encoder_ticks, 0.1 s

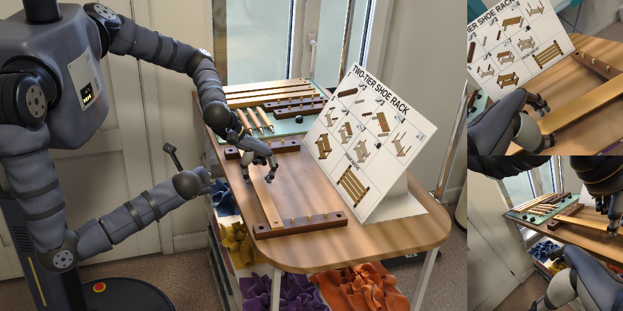R joints 6 12 -37 105 59 -70 6, 311 87 10, -57 47 -68, 66 75 -4, 96, tips 15 -12 123, 21 106 124, 4 106 125, -13 107 122, -28 104 102. L joints 55 33 -82 109 22 -85 98, 523 91 40, 5 -13 -99, -94 -33 0, 39, tips 15 -19 125, 24 -74 126, 6 -73 126, -10 -41 62, -22 -40 56. Torso joints 767. Base. Camera 587 -968 806, -10 83 -55, 99 12 -1
2120,2186,1624,3247,2723,1257,2112,96,15,-12,123,21,106,124,4,106,125,-13,107,122,-28,104,102,2679,2425,1120,3288,2293,1085,3166,39,15,-19,125,24,-74,126,6,-73,126,-10,-41,62,-22,-40,56,767,0,0,2048

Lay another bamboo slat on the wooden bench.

2120,2186,1624,3247,2723,1257,2112,96,15,-12,123,21,106,124,4,106,125,-13,107,122,-28,104,102,2679,2425,1120,3288,2293,1085,3166,38,15,-20,125,24,-74,126,6,-73,126,-10,-42,64,-22,-40,58,767,0,0,2048
